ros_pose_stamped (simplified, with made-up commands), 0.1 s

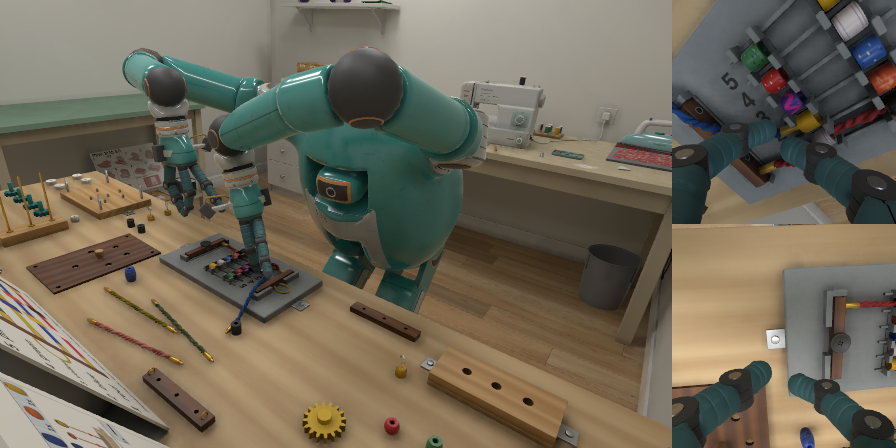R 394 -201 94, 1 10 -100, 0 100 10, 57, tips 0 -17 145, 12 103 128, -12 10 147. L 379 6 38, -2 28 -96, -67 -71 -19, 47, tips 0 6 144, 12 -13 147, -12 -103 128. Base. Camera 851 517 434, -73 -54 -42, -60 80 4
right_pose: {position: {x: 0.3937, y: -0.2005, z: 0.0938}, orientation: {x: 0.001, y: 0.999, z: 0.050, w: 0.003}}
right_gripper: {position: 0.0568}
right_thumb: {thumb_x: 0.0000, thumb_y: -0.0173, thumb_z: 0.1452}
right_index: {index_x: 0.0115, index_y: 0.1034, index_z: 0.1285}
right_middle: {middle_x: -0.0115, middle_y: 0.0100, middle_z: 0.1467}
left_pose: {position: {x: 0.3789, y: 0.0065, z: 0.0384}, orientation: {x: -0.924, y: 0.356, z: 0.061, w: 0.126}}
left_gripper: {position: 0.0475}
left_thumb: {thumb_x: 0.0000, thumb_y: 0.0061, thumb_z: 0.1436}
left_index: {index_x: 0.0115, index_y: -0.0135, index_z: 0.1474}
left_middle: {middle_x: -0.0115, middle_y: -0.1034, middle_z: 0.1280}
base: {forward: 0.0000, left: 0.0000, turn_left: 0.000}

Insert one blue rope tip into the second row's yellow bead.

right_pose: {position: {x: 0.3937, y: -0.2011, z: 0.0940}, orientation: {x: 0.001, y: 0.999, z: 0.050, w: 0.003}}
right_index: {index_x: 0.0115, index_y: 0.1024, index_z: 0.1291}
right_middle: {middle_x: -0.0115, middle_y: 0.0099, middle_z: 0.1467}
left_pose: {position: {x: 0.3771, y: 0.0047, z: 0.0359}, orientation: {x: -0.924, y: 0.357, z: 0.063, w: 0.125}}
left_gripper: {position: 0.0582}
left_thumb: {thumb_x: 0.0000, thumb_y: 0.0181, thumb_z: 0.1456}
left_index: {index_x: 0.0115, index_y: -0.0095, index_z: 0.1454}
left_middle: {middle_x: -0.0115, middle_y: -0.1035, middle_z: 0.1279}
base: {forward: 0.0000, left: -0.0001, turn_left: 0.000}
